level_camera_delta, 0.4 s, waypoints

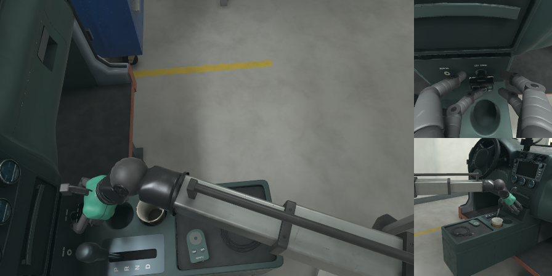R -312 711 191, -64 76 -5, -8 0 100, 59, tips 18 -38 147, 18 37 147, -18 37 147, -18 -6 145. Camera 805, -1 88 48, 100 2 0

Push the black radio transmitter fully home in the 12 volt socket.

R492500500500500499499t500499500i500500500m500500500r500493505
